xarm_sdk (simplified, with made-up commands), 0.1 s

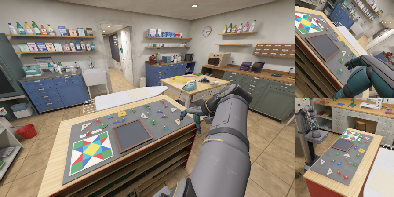R 215 -240 302, 0 0 -100, 100 0 0, 81, tips 13 -10 103, 18 89 104, 3 90 105. Base. Head -32 29. Camera 16 111 632, 75 -46 -48, -52 -85 0
arm.set_servo_cartesian([214.5, -240.2, 302.4, 180.0, 0.1, 90.1])
arm.set_gripper_position(850)
arm.move_thumb(12.6, -10.3, 103.3)
arm.move_index(17.8, 89.0, 104.3)
arm.move_middle(3.4, 89.6, 105.3)
base.move(0.0, 0.0, 0.0)
head.move(-31.7, 28.6)

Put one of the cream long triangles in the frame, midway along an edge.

arm.set_servo_cartesian([214.9, -239.5, 285.5, 180.0, 0.1, 90.1])
